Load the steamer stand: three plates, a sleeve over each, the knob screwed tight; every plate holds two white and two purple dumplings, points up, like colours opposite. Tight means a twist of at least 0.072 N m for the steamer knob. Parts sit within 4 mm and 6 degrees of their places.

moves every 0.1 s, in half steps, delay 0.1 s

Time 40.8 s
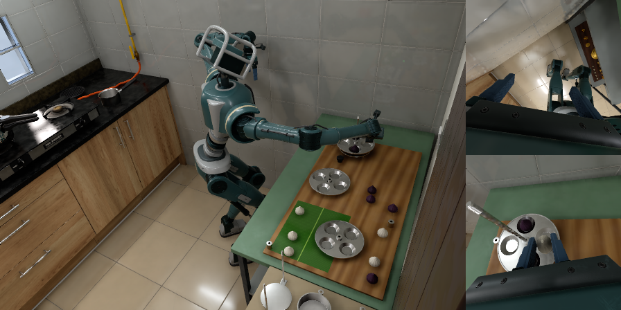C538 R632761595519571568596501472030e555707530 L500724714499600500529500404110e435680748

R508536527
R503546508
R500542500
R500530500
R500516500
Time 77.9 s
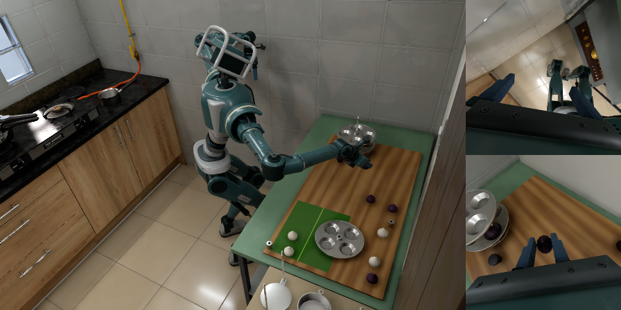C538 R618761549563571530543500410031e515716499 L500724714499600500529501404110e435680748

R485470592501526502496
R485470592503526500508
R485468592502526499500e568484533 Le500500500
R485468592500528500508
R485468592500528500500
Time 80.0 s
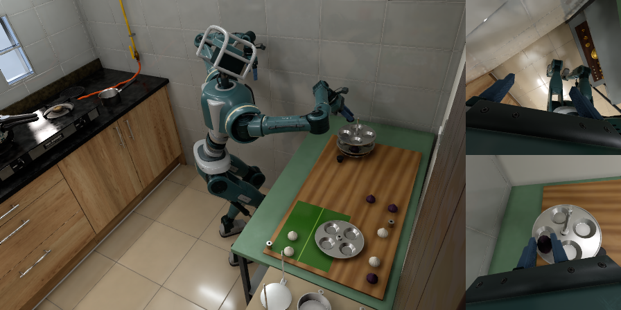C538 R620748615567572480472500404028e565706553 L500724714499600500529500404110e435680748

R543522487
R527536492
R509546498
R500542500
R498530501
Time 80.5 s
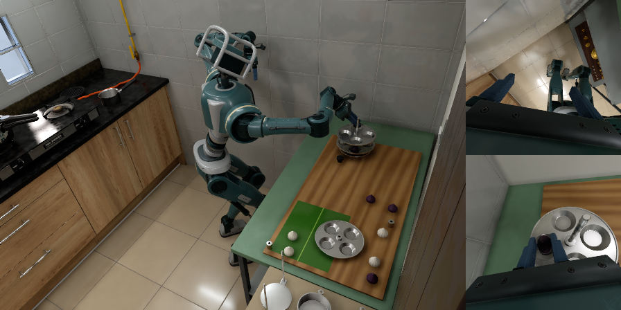C538 R626756613567572480472500404028e565710553 L500724714499600500529500404110e435680748

R498516501
R500506500500500500513
R500500500
R500498500
hold
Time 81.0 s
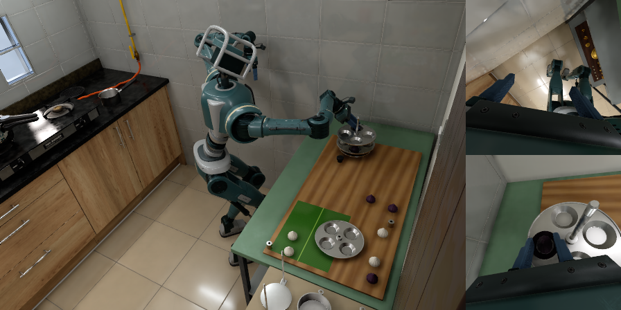C538 R626759613567572480472500404041e566712553 L500724714499600500529500404110e435680748

R500498500
hold
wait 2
R494486502e499486498
R488472504
R476466511500498500500
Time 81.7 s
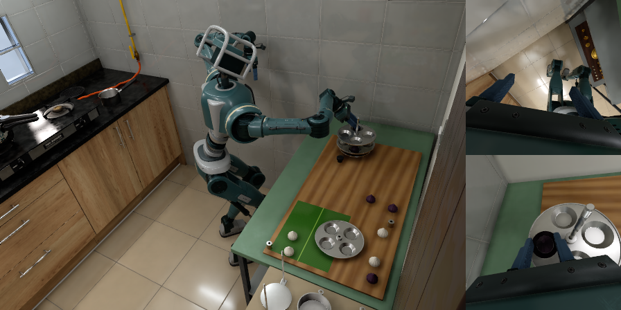C538 R625756614567572481472500404041e565710553 L500724714499600500529501404110e435680748

R466472518500494500504
R463488518500490500500
R466502511500490500500
R470510488500488500500
R477510460500484500500
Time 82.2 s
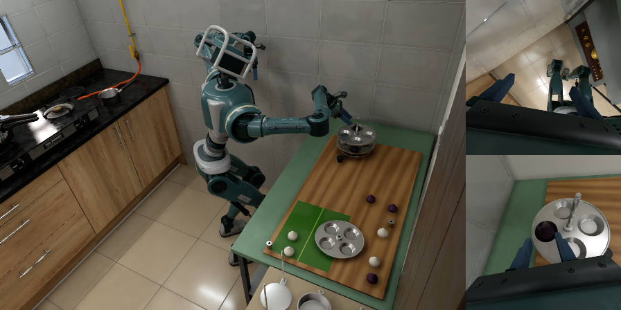C538 R615753616569571487481500402045e564709549 L500724714499600500529500404110e435680748

R484506429500482500500
R489504410500482500500
R493502402500482500500
R497500401500482500500e425504399
R500498402501484502500e418506407
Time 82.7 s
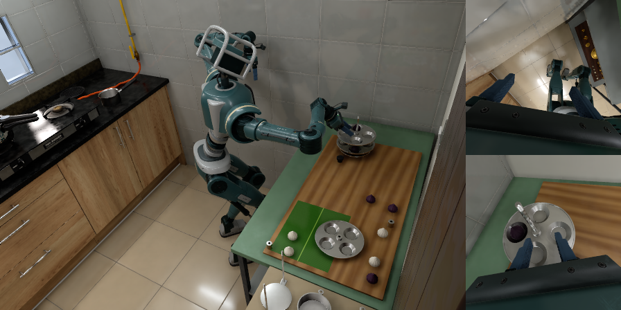C538 R612754595570571498497500400045e553711527 L500724714499600500529500404110e435680748

R500498402501484502500e412508419
R500502399500484500500
R502502400500484500500
R503502399500484500500
R504508401498484501500
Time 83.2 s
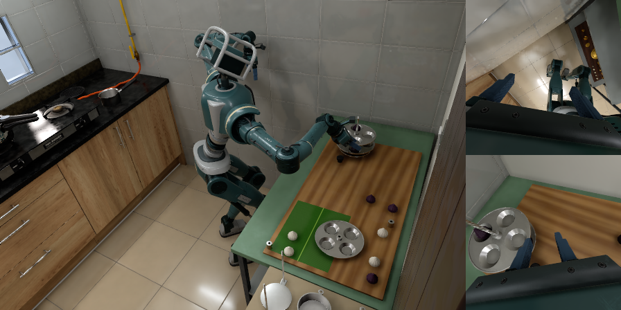C538 R613754565569571511514501401045e524715503 L500724714499600500529500404110e434680748

R504510401497482500500
R503512402499480498500
R506516402500480500500
R507520404500480500500
R508524405500480500500
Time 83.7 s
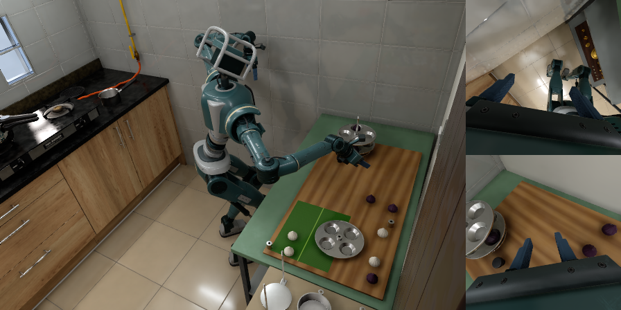C538 R614758537566571523532502405045e508718497 L500724714499600500529500404110e434680748

R506530407498480501500
R506536412497480500500
R506538422499482498500
R505534448500486500500
R503528475500492500500
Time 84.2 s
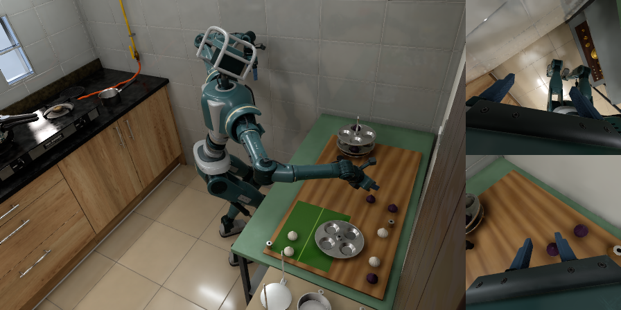C538 R616767515562571534547501412045e508718497 L500724714499600500529500404110e434680748

R501518489
hold
hold
hold
hold
R500510503
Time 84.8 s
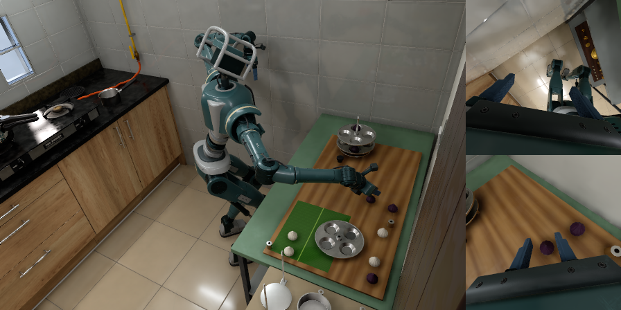C538 R616769514562571535548501412045e508718498 L500724714499600500529500404110e434680748

R500524503
R501538502
R500546500500500500497
R499540498
R499526498500500500497
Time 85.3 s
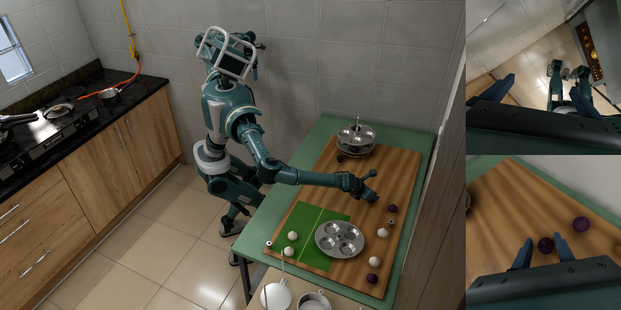C538 R616779514562571535548501412042e511718498 L500724714499600500529501404110e434680748

R500512500
R501504502500500500497
hold
R500500500500500500497
hold
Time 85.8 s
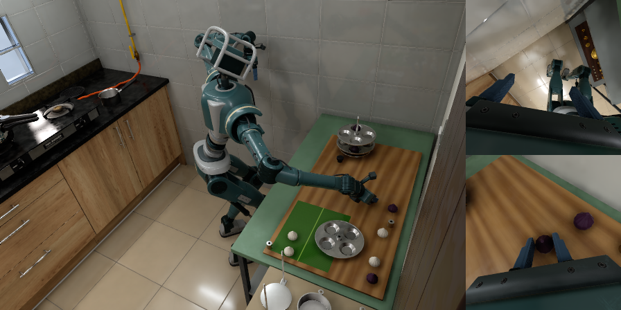C538 R616781514562571535548501412035e511718498 L500724714499600500529501404110e434680748

hold
R500484500500500500497
R498464504
R496444518
R496430534
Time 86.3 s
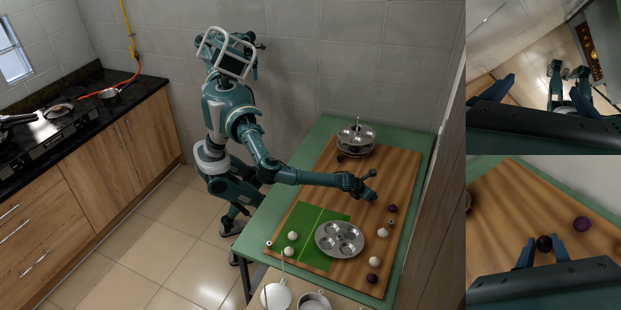C538 R616773516562571535548501412033e509718498 L500724714499600500529501404110e434680748

R494434555500500500497
R493448576500500500496
R490462589500500500508
R488468595
R488468600500500500508
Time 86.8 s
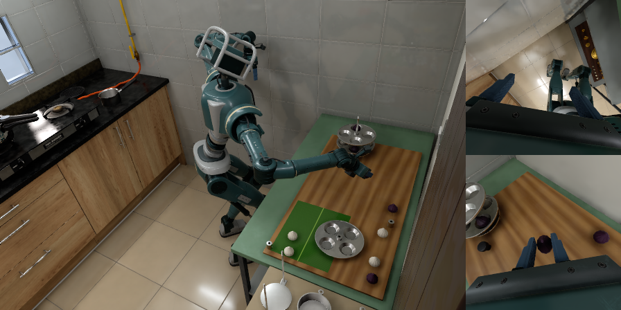C538 R613760537562571534548501412030e507717497 L500724714499600500529501404110e434680748

R488468600
R488470600
R487470598
R487468598
R488468600e550488519
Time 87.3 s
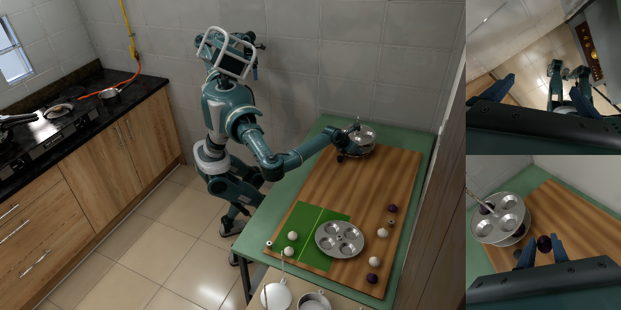C538 R610751564562571534548500412030e516716500 L500724714499600500529501404110e434680748

R492472597e557482525 Le500496503
R494478588e556482527
R503490563e545490523
R506502538e532494518
R505502516
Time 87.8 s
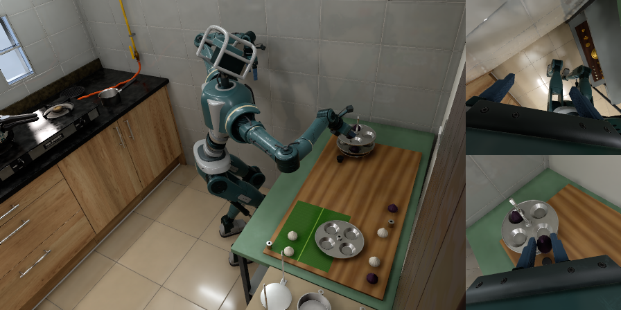C538 R609747585561571534548500412030e530712506 L500724714499600500529501404110e434680748

R501500504
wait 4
R502502499
hold
hold
hold
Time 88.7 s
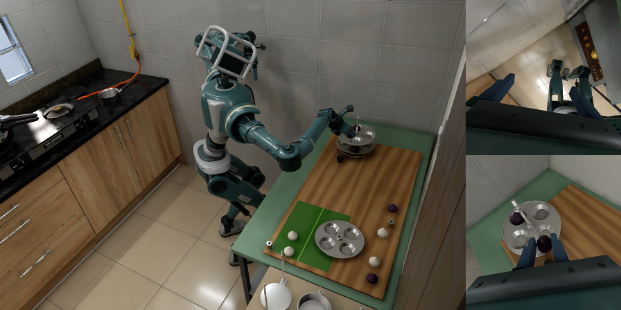C538 R610747585561571534548501412030e530712507 L500724714499600500529501404110e434680748

R515502509
R529504518
R537512522
R539520521
R524536512
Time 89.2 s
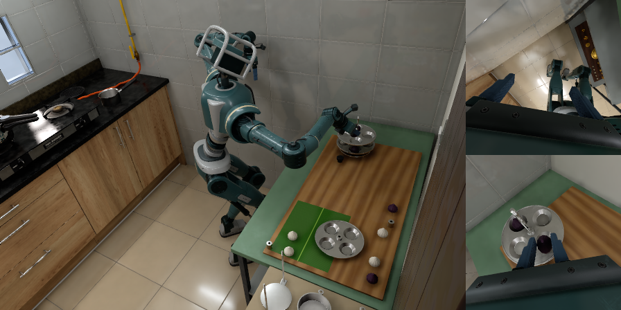C538 R617750589561571534548501412030e537712511 L500724714499600500529501404110e434680748

R508546504
R500540500
R498530501
R498516501
R500504500500498500512
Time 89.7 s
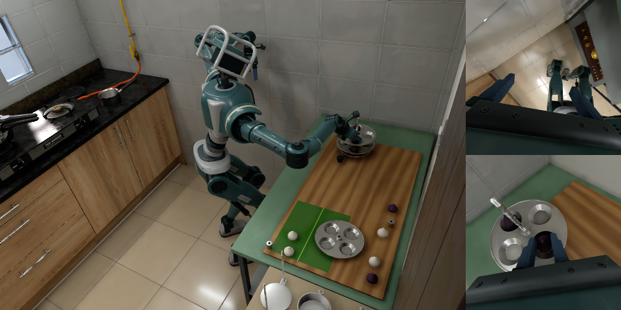C538 R618759590561571534548501412030e538714512 L500724714499600500529501404110e434680748

hold
hold
hold
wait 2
R495482494500502500500
R491466485
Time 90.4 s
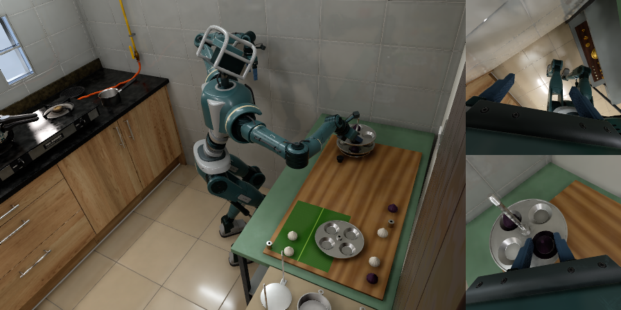C538 R618759590561571534548501412042e538714511 L500724714499600500529501404110e434680748

R488460464500502500500
R489460443500504500504
R491476416500508500500
R495492398500510500500
R497508388500510500500
